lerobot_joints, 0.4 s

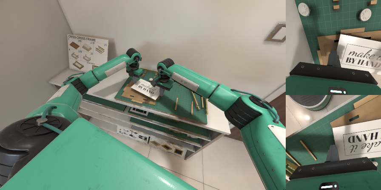R joints 80 -7 -86 64 -101 92 -102, 599 159 868, -1 -3 -100, 11 99 -3, 0. L joints 54 50 -47 92 -114 103 24, 623 385 867, 1 2 -100, -11 -99 -2, 0. Torso joints 587. Base. Camera 125 41 1377, 59 33 -74, 48 -88 0
{"right_j1.pos": 80.0, "right_j2.pos": -7.2, "right_j3.pos": -86.0, "right_j4.pos": 64.4, "right_j5.pos": -101.4, "right_j6.pos": 92.1, "right_j7.pos": -102.2, "right_grip.pos": 0, "left_j1.pos": 53.8, "left_j2.pos": 49.9, "left_j3.pos": -46.8, "left_j4.pos": 91.9, "left_j5.pos": -114.4, "left_j6.pos": 103.4, "left_j7.pos": 24.0, "left_grip.pos": 0, "t1.pos": 587.1, "forward.pos": 0.0, "left.pos": 0.0, "turn_left.pos": 0.0}

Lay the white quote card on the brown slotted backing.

{"right_j1.pos": 80.0, "right_j2.pos": -13.4, "right_j3.pos": -87.3, "right_j4.pos": 54.2, "right_j5.pos": -101.4, "right_j6.pos": 89.1, "right_j7.pos": -119.9, "right_grip.pos": 0, "left_j1.pos": 47.8, "left_j2.pos": 55.8, "left_j3.pos": -43.5, "left_j4.pos": 97.2, "left_j5.pos": -111.9, "left_j6.pos": 101.7, "left_j7.pos": 37.4, "left_grip.pos": 0, "t1.pos": 587.1, "forward.pos": 0.1, "left.pos": 0.0, "turn_left.pos": 0.0}
